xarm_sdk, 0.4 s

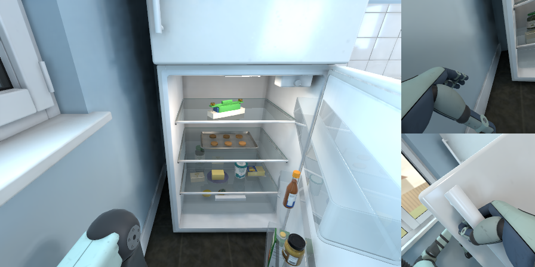R 216 -323 979, -27 96 -1, 96 27 0, 0, tips 12 38 103, 18 44 105, 3 40 104, -11 40 103. L 469 198 443, 47 -25 -85, -69 -70 -18, 81, tips 13 11 103, 18 -89 104, 4 -90 105, -10 -90 102. Base. Head 0 25. Camera 143 -2 1133, 91 0 -42, 0 -100 0
right.set_servo_cartesian([215.8, -323.4, 978.5, 154.4, -89.5, 131.1])
right.set_gripper_position(0)
right.move_thumb(12.3, 38.5, 102.9)
right.move_index(17.7, 44.0, 104.8)
right.move_middle(3.4, 40.1, 104.5)
right.move_ring(-10.7, 40.5, 102.6)
left.set_servo_cartesian([468.9, 198.1, 443.1, -168.3, -30.3, -50.8])
left.set_gripper_position(850)
left.move_thumb(13.0, 10.9, 103.1)
left.move_index(18.2, -89.4, 104.1)
left.move_middle(3.7, -89.5, 105.2)
left.move_ring(-10.4, -89.9, 102.1)
base.move(0.0, 0.0, 0.0)
head.move(0.0, 24.9)

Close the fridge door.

right.set_servo_cartesian([254.2, -230.0, 981.0, 42.9, -89.7, 248.3])
right.move_thumb(14.9, 55.1, 94.7)
right.move_index(16.7, 33.1, 100.5)
right.move_middle(3.8, 35.3, 102.0)
right.move_ring(-10.5, 38.3, 102.4)
left.set_servo_cartesian([469.2, 198.2, 442.6, -168.3, -30.3, -50.8])
left.move_thumb(13.1, 10.9, 103.1)
left.move_index(18.1, -88.9, 104.5)
left.move_middle(3.2, -89.2, 105.2)
left.move_ring(-10.3, -90.1, 102.1)
base.move(0.2, 0.0, 0.0)
